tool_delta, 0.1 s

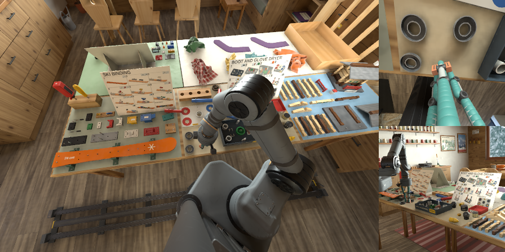R 90 779 246, 0 100 0, 50 0 86, 24. Base. Camera 828, 0 90 43, 100 0 0

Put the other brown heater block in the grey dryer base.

R484523471499498483486
